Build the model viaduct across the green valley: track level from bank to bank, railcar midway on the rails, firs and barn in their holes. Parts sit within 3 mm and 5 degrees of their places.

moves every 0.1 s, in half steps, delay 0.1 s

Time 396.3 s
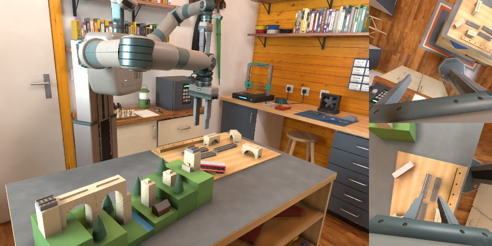C517 R524580511500600500434500575047e467505442 L532508650500600499466499406128e485448717

R562542620500502498500
R561548615500502498500
R556554609e586524607
R548560591
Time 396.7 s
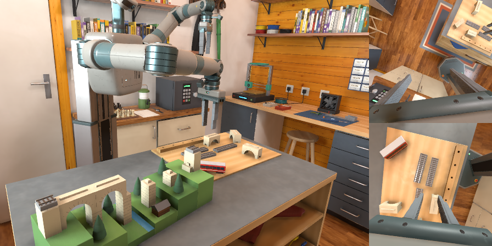C517 R534586531499600500435500576047e484509458 L532508650500600499466499406128e485448717

R537562570
R524554544
R513544522
hold
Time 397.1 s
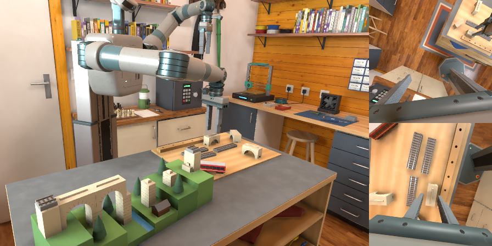C517 R540596543500600500435500576047e493515470 L532508651500600499466499406128e485448717

hold
R503506496
R503504496500502500500
hold
